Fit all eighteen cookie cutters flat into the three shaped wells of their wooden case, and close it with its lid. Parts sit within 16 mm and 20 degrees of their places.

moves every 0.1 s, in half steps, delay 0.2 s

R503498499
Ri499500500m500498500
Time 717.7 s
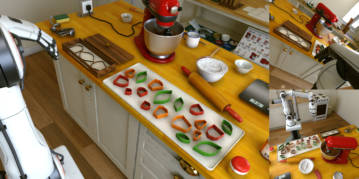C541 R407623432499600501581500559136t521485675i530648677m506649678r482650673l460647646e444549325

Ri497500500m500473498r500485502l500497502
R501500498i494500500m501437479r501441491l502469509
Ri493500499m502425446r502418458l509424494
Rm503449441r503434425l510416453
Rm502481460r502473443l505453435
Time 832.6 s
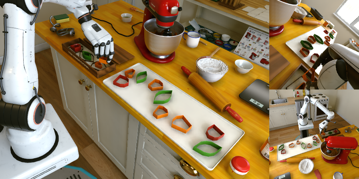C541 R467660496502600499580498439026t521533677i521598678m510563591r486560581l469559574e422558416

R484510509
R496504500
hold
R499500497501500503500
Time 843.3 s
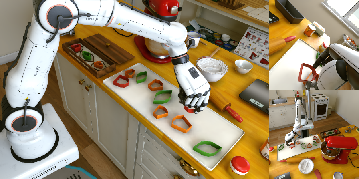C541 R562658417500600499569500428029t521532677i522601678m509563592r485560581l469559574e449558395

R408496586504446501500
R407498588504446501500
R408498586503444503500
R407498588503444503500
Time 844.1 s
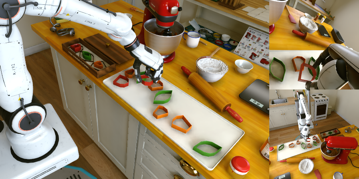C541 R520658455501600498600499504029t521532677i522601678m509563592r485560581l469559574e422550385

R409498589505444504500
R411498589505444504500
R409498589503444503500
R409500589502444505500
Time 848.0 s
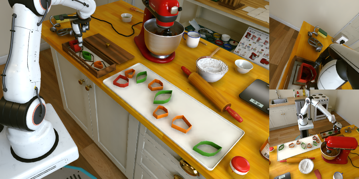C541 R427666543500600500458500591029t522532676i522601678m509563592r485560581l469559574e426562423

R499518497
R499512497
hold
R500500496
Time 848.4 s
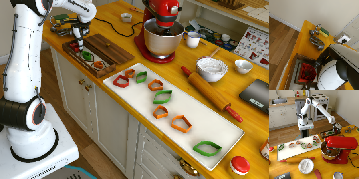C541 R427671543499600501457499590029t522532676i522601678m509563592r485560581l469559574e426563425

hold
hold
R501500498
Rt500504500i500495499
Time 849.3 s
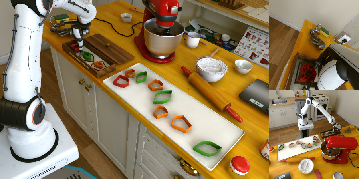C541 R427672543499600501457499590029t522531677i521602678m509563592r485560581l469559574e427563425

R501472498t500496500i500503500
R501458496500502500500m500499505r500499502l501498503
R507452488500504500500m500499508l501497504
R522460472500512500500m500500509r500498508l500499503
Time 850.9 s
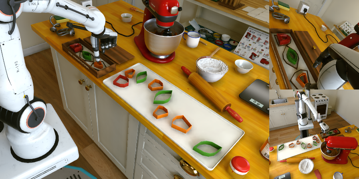C541 R466661500499600502527498596036t522527677i521606678m509562605r486557594l470556584e420550386

R582508408496540499500
R578516413497538497500
R568524421494534498500
R551526443494526498500
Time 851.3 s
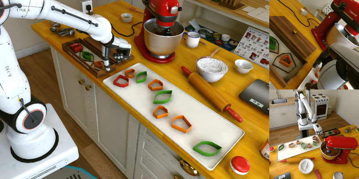C541 R484662481499600502556499583036t522527677i522606678m508562606r486557594l469555584e415549378

R532524463497516497500
R516516481497508497500
R508508490
hold
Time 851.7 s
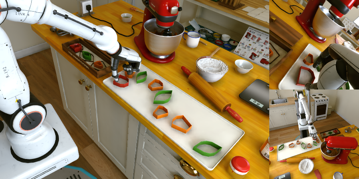C541 R495667468499600501571500570036t522527677i522606678m508562606r486557594l469555584e415549378

hold
hold
R501498498499500497500t500497500i500502500
Rt500495500i500504500
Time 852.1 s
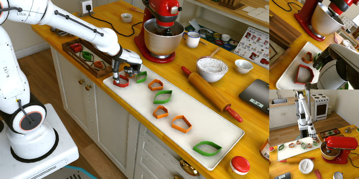C541 R496668467500600500572500569036t522527677i522606678m508562606r486557594l469555584e416549379

R501502498501500498500
R501506498
R499512497
R499516497
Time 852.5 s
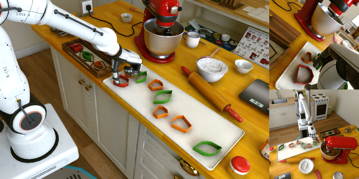C541 R497668467501600500572499569041t522523676i522610678m508562606r486557594l469555584e415549378

R500520500
R500520500
R499514497
R499506497
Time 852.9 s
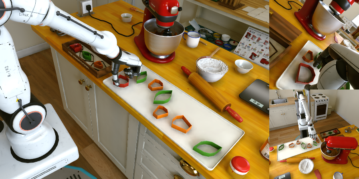C541 R497672467501600500572499569042t522522676i522610678m508562606r486557594l469555584e417549380

hold
R501500498
hold
hold
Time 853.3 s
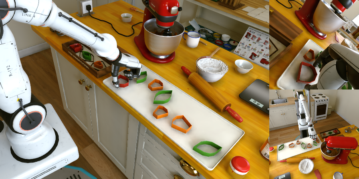C541 R496674467501600500572499569042t522522676i522610678m508562606r486557594l469555584e418549381

Rt500504500i500497500
Rt500507500i500495500
Ri500495500
Rt500505500i500494500
Rt499500500i500498500
Rt500504499i500495499m500500498r500500498l501500499
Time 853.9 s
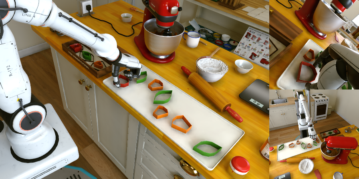C541 R496674467501600500572499569035t522528677i522607678m508562606r486557594l469555584e418550381

Rt500506499i500494499m501499495r500500496l501501496
R500494500t501507499i500493499r500500496
R500486500m500500495r500500496l501501496
R498470499m500500495r500500496l501501497
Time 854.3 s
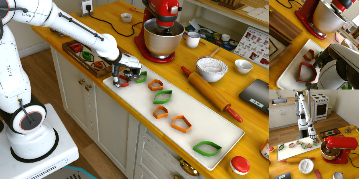C541 R497674467501600500572499569033t521528676i522605678m509561603r486557592l470556583e418550381

R495456502m500500496r500501496l500501497
R485446516500492500500m500500496r500501496l500501497
R472446532500484500500
R452456556500474500500m500501497r500501497l500501497
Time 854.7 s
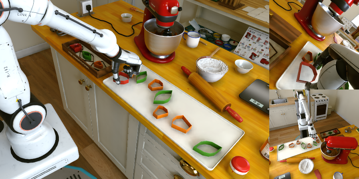C541 R496668468501600500572499569033t522528676i521605678m509561597r486557587l470557578e415549378

R432474574499466502500
R423486586499460502500m500502498r500502498
R418496592501456503500
R416500592503456503500
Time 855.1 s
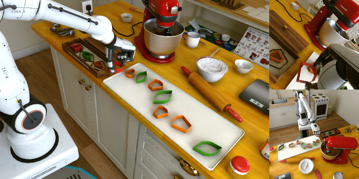C541 R486659479502600500558499581033t522528676i521605678m509562593r486558583l469559574e414549376

R416500593503456503500
R416500593502456505500
R414500593502456505500
R416500593503456503500
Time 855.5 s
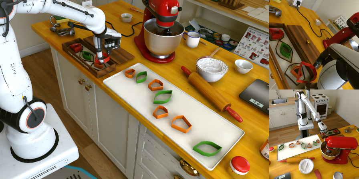C541 R468658499503600499529500596034t522528676i521605678m509563592r486560582l469559574e419550384

R416500593505456504500
R416502592505458504500
R416504592503458503500
R421512585502458505500
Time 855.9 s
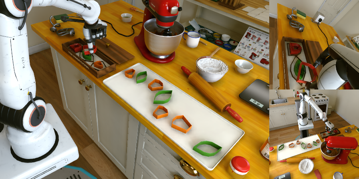C541 R449658519502600499496501600034t522528676i521605678m509563592r486560582l469559574e423552399

R428518577504462506500
R447520558505472504500
R466516536503484503500
R483510517503492503500
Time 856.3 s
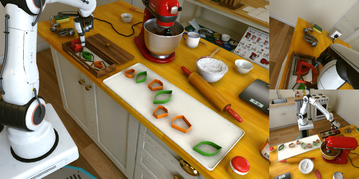C541 R432661538502600499465502594034t522528676i521605678m509563592r486560582l469559574e425558417

R494506504
hold
Rt499506499r499501499
hold
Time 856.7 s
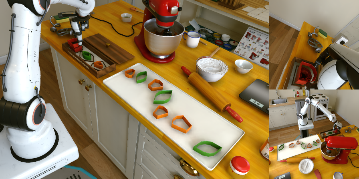C541 R427663543501600500457501590034t522528676i521605678m509563592r486560582l469559574e425561422

hold
R503498499501500503500
R507498498500500504500
R505500498
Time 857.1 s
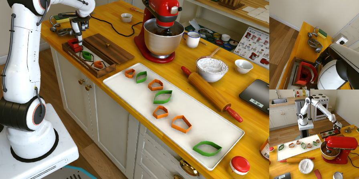C541 R427664543500600500457500591034t521529676i521605678m509563592r485561581l469559574e426561422

R501504498
R499510497
R500516496
R500522496
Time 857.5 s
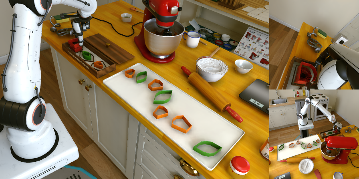C541 R428664544498600500457499590034t521529676i521605678m509563592r485561581l469559574e426562423

R499524497
R499522497502498501500
R499516497
R499510497
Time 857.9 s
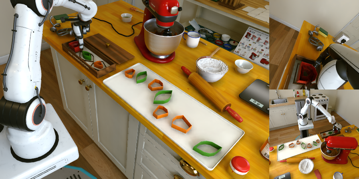C541 R427669543498600500458499591034t521528676i521605678m509563592r485561581l469559574e427563425

R499506497
hold
hold
Rt500503500i500497500
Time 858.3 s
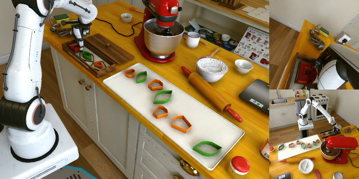C541 R427672543498600501457499590034t521529676i521605678m509563592r485561581l469559574e427564426

R501502498t500499500i500499500
R501500498i500501500
R500496496t500498500i500502500
R500486496500500500500t500497500i500502500
R501470498t500497500i500503500
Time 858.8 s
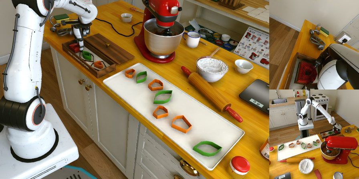C541 R427672544498600501457499590035t521528676i521606678m509563592r485561581l469559574e427564426

R504456495500502500500t500497500i500503500m500499504r500499502l500499502
R513452488500506500500m500499508
R533460472500514500500m500499510r501496506l501497505
R554474457500522500500m500499508r501496506l501497505
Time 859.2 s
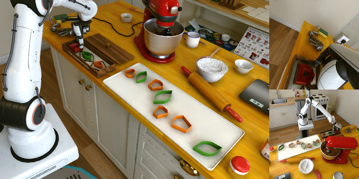C541 R428667543498600500457499590040t521524676i521609678m509563593r486560582l469558574e427562423

R575486442500530500500m500500505r500497505l501499503
R590494430498538499500t501499501r500500503l501500502
R598498423498540499500r500500503l501500502
R598498423497540497500m500500501l500500503
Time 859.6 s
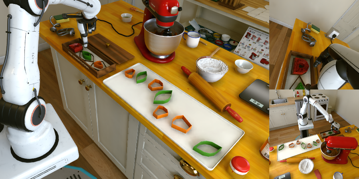C541 R439661535498600501472498596041t521524676i521610678m509562604r486556589l469555580e427557414

R599500423497542497500r500501502
R599498423497542497500r499501502l500500502
R600498421497540497500
R600500421497540497500r500501501l501500501
